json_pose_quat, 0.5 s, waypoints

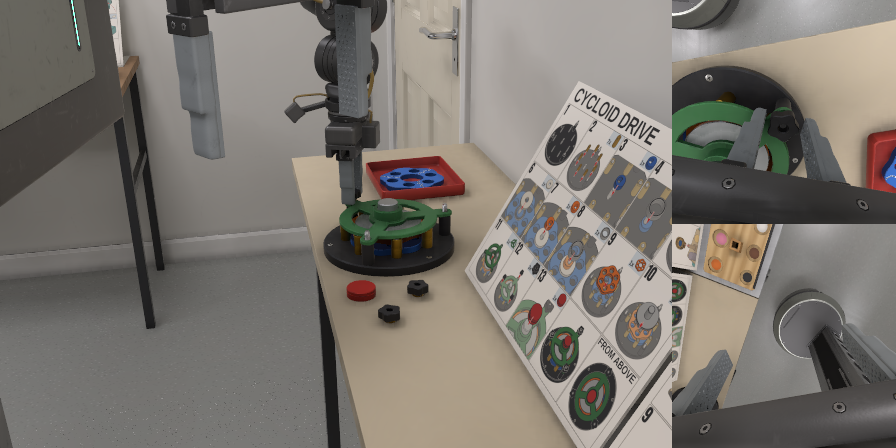R 395 -203 378, 0 0 -100, -66 -76 0, 110. L 359 486 68, 0 0 -100, 16 99 0, 36. Base. Camera 491 -701 511, -12 91 -38, 99 11 -5
{"right": {"position": [0.395, -0.203, 0.378], "rotation": [0.002, 0.937, -0.350, 0.000], "gripper": 0.110}, "left": {"position": [0.359, 0.486, 0.068], "rotation": [0.000, -0.080, -0.997, 0.000], "gripper": 0.036}, "base": [0.000, 0.000, 0.000]}

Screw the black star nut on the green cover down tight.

{"left": {"position": [0.358, 0.486, 0.069], "rotation": [0.000, -0.107, -0.994, -0.001], "gripper": 0.000}}
